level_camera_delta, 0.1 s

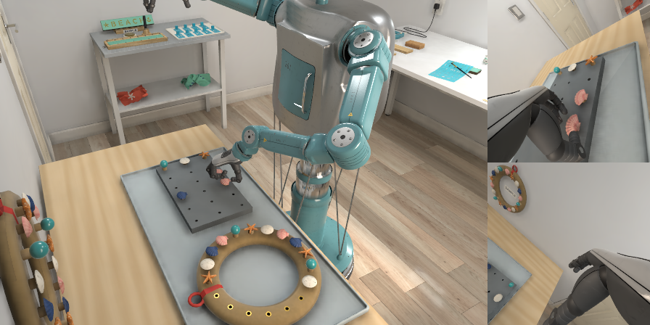R -226 285 1232, 0 100 0, -90 0 -45, 96, tips 15 -12 123, 21 106 124, 4 106 125. L -63 780 1011, -1 100 0, 97 1 -23, 24, tips 17 -20 106, 16 -74 108, 6 -43 74. Base. Camera 820, 0 57 82, 100 0 0

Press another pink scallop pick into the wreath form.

R500500500 L501509500500500500501t500500500i500500500m500500499
